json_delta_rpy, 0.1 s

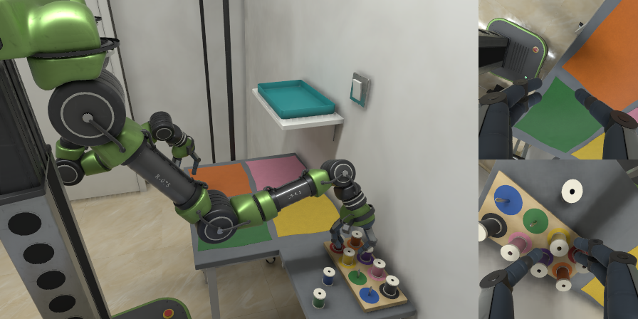R 659 -335 92, -2 0 -100, -53 85 1, 44, tips 0 -31 145, 12 30 146, -12 30 146. L 329 191 132, 0 0 -100, 94 34 0, 46, tips 0 32 146, 12 -31 147, -12 -31 147. Base. Camera 106 -830 777, 34 80 -50, 91 -41 -3

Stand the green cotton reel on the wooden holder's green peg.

{"right": {"position": {"x": -17.8, "y": -7.7, "z": -0.4}}, "left": {"grip": 0.37}}
